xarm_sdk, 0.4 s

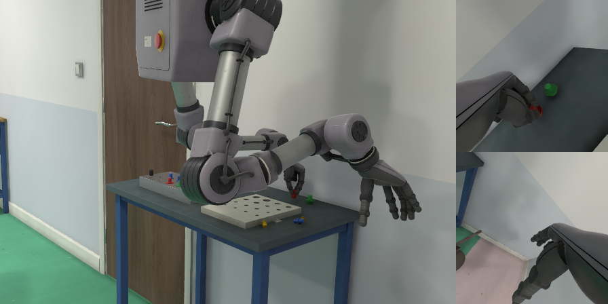R 335 -329 158, 1 -19 -98, 100 8 -1, 96, tips 15 -12 123, 26 105 124, 5 106 125, -16 106 122, -40 102 103. L 561 334 35, 5 0 -100, -100 -2 -5, 3, tips 15 -37 124, 21 -56 126, 5 -53 125, -11 -40 62, -27 -38 56. Base. Camera -479 -1144 500, 45 87 -18, 89 -46 3
right.set_servo_cartesian([335.1, -328.9, 158.5, -179.5, 10.8, 94.9])
right.set_gripper_position(850)
right.move_thumb(15.0, -12.1, 123.1)
right.move_index(25.9, 105.4, 124.4)
right.move_middle(5.0, 106.3, 125.3)
right.move_ring(-16.1, 106.2, 121.7)
right.move_little(-39.7, 102.0, 103.2)
left.set_servo_cartesian([561.2, 334.5, 34.7, -177.2, -0.2, -88.6])
left.set_gripper_position(25)
left.move_thumb(14.9, -36.7, 124.2)
left.move_index(21.2, -55.6, 125.7)
left.move_middle(5.0, -53.4, 125.0)
left.move_ring(-11.4, -39.8, 62.0)
left.move_little(-27.1, -37.7, 56.0)
base.move(0.0, 0.0, 0.0)

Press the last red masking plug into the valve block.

right.set_servo_cartesian([334.8, -328.7, 158.4, -179.5, 10.8, 94.9])
left.set_servo_cartesian([498.4, 399.7, 53.6, -177.2, -0.2, -73.2])
left.set_gripper_position(0)
left.move_thumb(17.1, -57.3, 116.4)
left.move_index(20.2, -43.6, 120.7)
left.move_middle(5.0, -44.4, 120.1)
left.move_ring(-11.4, -40.8, 57.3)
left.move_little(-27.1, -38.7, 52.9)
base.move(0.0, 0.1, 0.0)
